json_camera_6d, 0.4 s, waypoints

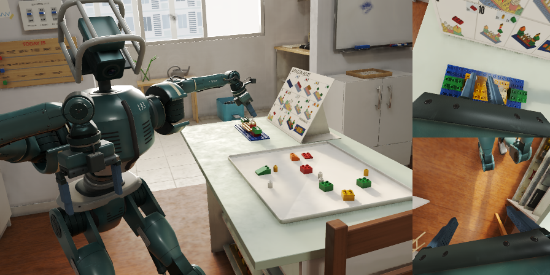R -249 136 859, 7 95 31, 72 -26 65, 110. L 225 -114 1846, 52 78 36, 21 29 -93, 25. Base. Camera 558, -7 -95 -31
{"right": {"position": [-0.249, 0.136, 0.859], "rotation": [-0.694, -0.176, 0.698, 0.717, -0.260, 0.647], "gripper": 0.110}, "left": {"position": [0.225, -0.114, 1.846], "rotation": [0.831, -0.555, 0.011, 0.207, 0.292, -0.934], "gripper": 0.025}, "base": [0.000, 0.000, 0.000]}

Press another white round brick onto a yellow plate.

{"right": {"position": [-0.249, 0.136, 0.859], "rotation": [-0.694, -0.176, 0.698, 0.717, -0.260, 0.647], "gripper": 0.110}, "left": {"position": [0.262, -0.085, 1.700], "rotation": [0.863, -0.505, 0.018, 0.188, 0.289, -0.939], "gripper": 0.025}, "base": [0.000, 0.000, 0.000]}
